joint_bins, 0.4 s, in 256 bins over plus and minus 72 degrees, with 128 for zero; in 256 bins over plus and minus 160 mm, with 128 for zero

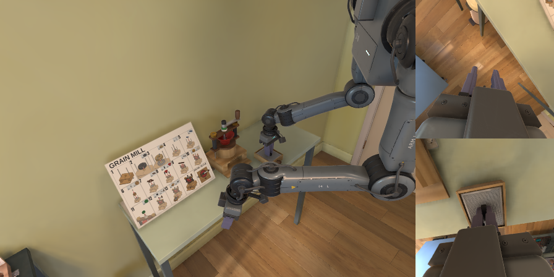R joints -11 -5 5 81 12 -69 20, 325 -256 43, 0 0 -100, -60 -80 0, 10. L joints -8 -1 3 97 3 -74 -3, 435 270 167, 26 2 -97, 6 -100 0, 34. Torso joints 705. Base. Camera 300 790 908, 25 -77 -59, -96 -25 -9

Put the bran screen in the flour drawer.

129 128 129 125 127 130 128 0 128 128 128 128 128 128 128 93 128 128 128 128
